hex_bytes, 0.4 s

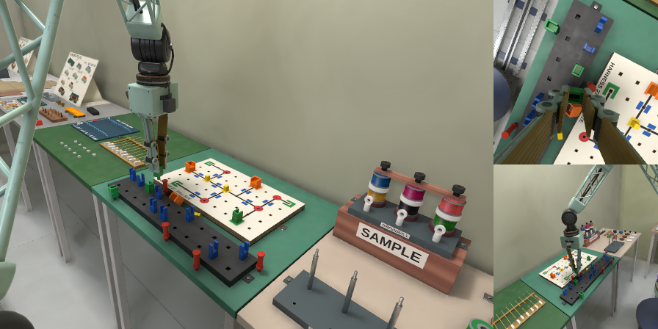R -243 417 847, 0 100 -1, 40 1 91, 23. Base. Camera 530, 3 43 90, 100 -7 0

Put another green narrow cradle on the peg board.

7A8B5A80781680A456EC6800800800
